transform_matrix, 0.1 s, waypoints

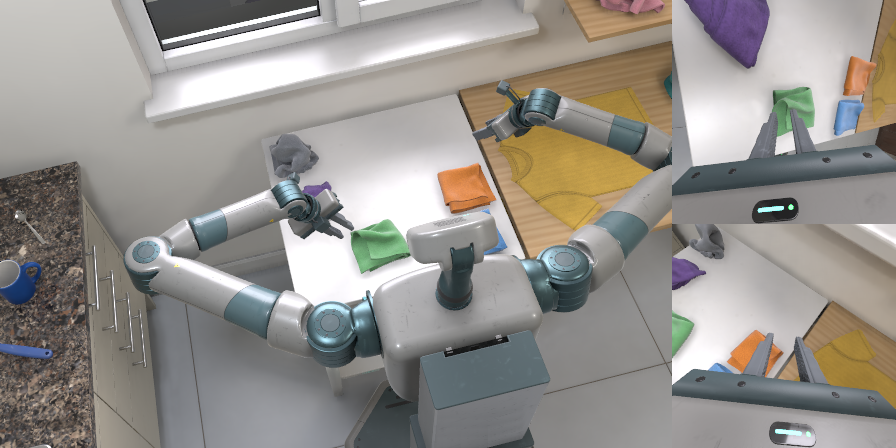R 612 -274 970, 50 29 -82, 50 -87 0, 40. L 464 145 889, 10 -46 -88, 20 -86 47, 24. Base. Camera -530 254 2536, 52 -5 -85, -22 -97 -8
right matrix: 0.712 0.496 0.497 0.612 0.404 -0.868 0.288 -0.274 0.574 -0.004 -0.819 0.970; gripper: 0.040
left matrix: 0.975 0.197 0.099 0.464 0.220 -0.859 -0.462 0.145 -0.006 0.473 -0.881 0.889; gripper: 0.024
base: 0.000 0.000 0.000

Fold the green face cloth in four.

right matrix: 0.719 0.486 0.497 0.612 0.395 -0.874 0.283 -0.275 0.572 -0.007 -0.820 0.970
left matrix: 0.976 0.193 0.100 0.457 0.218 -0.858 -0.465 0.143 -0.004 0.476 -0.880 0.886
